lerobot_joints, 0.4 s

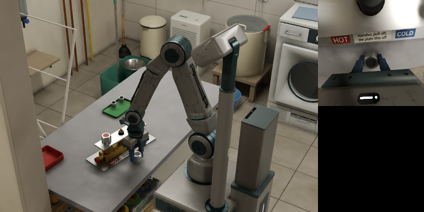R joints 1 17 13 142 -9 22 30, 361 57 21, -1 0 -100, -18 -98 0, 41. Torso joints 511. Base. Camera -638 1404 1387, 46 -70 -55, -84 -55 0
{"j1.pos": 1.3, "j2.pos": 16.7, "j3.pos": 12.9, "j4.pos": 141.9, "j5.pos": -9.4, "j6.pos": 22.4, "j7.pos": 29.9, "grip.pos": 37, "t1.pos": 511.5, "forward.pos": 0.0, "left.pos": 0.0, "turn_left.pos": 0.0}

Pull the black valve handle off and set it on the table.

{"j1.pos": 0.8, "j2.pos": 17.5, "j3.pos": 12.4, "j4.pos": 141.9, "j5.pos": -10.0, "j6.pos": 21.6, "j7.pos": 30.6, "grip.pos": 55, "t1.pos": 511.4, "forward.pos": 0.0, "left.pos": 0.0, "turn_left.pos": 0.0}
